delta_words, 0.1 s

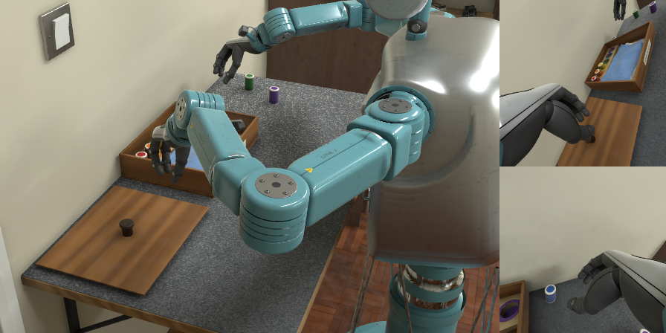R -65 729 1642, -47 86 -19, -40 -1 92, 42, tips 15 18 125, 21 75 125, 4 75 126. L -149 692 1088, -10 99 4, 60 9 -79, 18, tips 15 -31 124, 21 -64 125, 4 -64 125. Base. Camera 845, 1 53 85, 100 -1 0

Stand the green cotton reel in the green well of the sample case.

R right 19 down 2 away 37 tipaway 0 open 1t500500500i500500500m500500500 L right 0 tipaway 0 open 1t500501500i500500500 B500500500
